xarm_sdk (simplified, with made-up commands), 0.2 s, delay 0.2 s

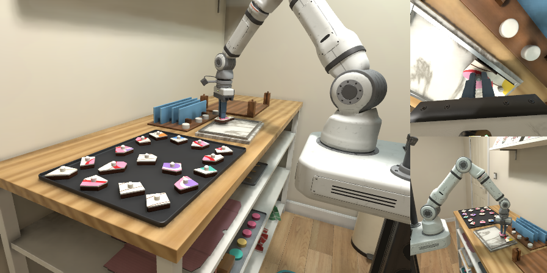R 543 -196 931, 0 0 -100, 73 -69 0, 11. Base. Camera 107 847 1200, 42 -85 -31, -89 -45 4
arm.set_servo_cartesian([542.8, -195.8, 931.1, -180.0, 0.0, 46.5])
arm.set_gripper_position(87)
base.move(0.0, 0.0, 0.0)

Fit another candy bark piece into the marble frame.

arm.set_servo_cartesian([544.6, -197.8, 921.5, -180.0, 0.0, 46.5])
arm.set_gripper_position(1)
base.move(-0.2, 0.0, 0.0)
